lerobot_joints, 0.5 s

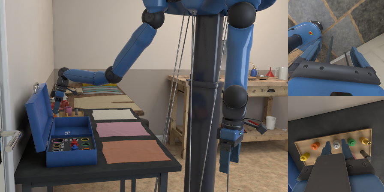R joints 78 30 64 8 -82 -36, 232 -773 47, 18 -16 -97, -68 -74 0, 35. L joints 17 3 108 0 -111 -106, 430 320 72, 0 0 -100, 100 0 0, 94. Torso joints 731. Base. Camera 1352 588 455, -82 -54 -18, -56 83 3
{"right_j1.pos": 78.0, "right_j2.pos": 30.0, "right_j3.pos": 63.8, "right_j4.pos": 8.4, "right_j5.pos": -82.3, "right_j6.pos": -35.7, "right_grip.pos": 37, "left_j1.pos": 16.6, "left_j2.pos": 2.9, "left_j3.pos": 108.4, "left_j4.pos": 0.1, "left_j5.pos": -111.4, "left_j6.pos": -106.5, "left_grip.pos": 100, "t1.pos": 730.6, "forward.pos": 0.0, "left.pos": 0.0, "turn_left.pos": 0.0}

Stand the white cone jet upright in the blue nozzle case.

{"right_j1.pos": 77.8, "right_j2.pos": 30.1, "right_j3.pos": 61.0, "right_j4.pos": 8.3, "right_j5.pos": -79.5, "right_j6.pos": -35.9, "right_grip.pos": 37, "left_j1.pos": 16.6, "left_j2.pos": 2.9, "left_j3.pos": 108.4, "left_j4.pos": 0.0, "left_j5.pos": -111.4, "left_j6.pos": -106.5, "left_grip.pos": 100, "t1.pos": 730.6, "forward.pos": 0.2, "left.pos": 0.0, "turn_left.pos": 0.0}
